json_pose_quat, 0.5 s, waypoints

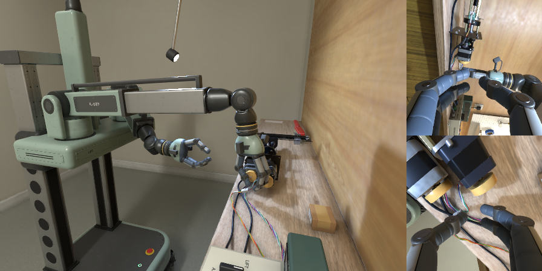R 764 -237 911, 16 -5 -99, 83 -53 16, 19, tips 0 -19 145, 12 17 147, -12 18 147. L 588 -129 939, 98 -20 1, 1 11 99, 13, tips 0 16 145, 12 -15 146, -12 -14 146. Camera 813 -854 1224, -30 92 -27, 95 31 0
{"right": {"position": [0.764, -0.237, 0.911], "rotation": [0.061, 0.873, 0.481, 0.057], "gripper": 0.019, "thumb": [0.000, -0.019, 0.145], "index": [0.012, 0.017, 0.147], "middle": [-0.012, 0.018, 0.147]}, "left": {"position": [0.588, -0.129, 0.939], "rotation": [0.574, 0.522, 0.473, 0.417], "gripper": 0.013, "thumb": [0.000, 0.016, 0.145], "index": [0.012, -0.015, 0.146], "middle": [-0.012, -0.014, 0.146]}}

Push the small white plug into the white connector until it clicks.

{"right": {"position": [0.765, -0.237, 0.904], "rotation": [0.067, 0.874, 0.477, 0.056], "gripper": 0.020, "index": [0.012, 0.016, 0.147], "middle": [-0.012, 0.019, 0.147]}, "left": {"gripper": 0.014, "thumb": [0.000, 0.015, 0.146]}}
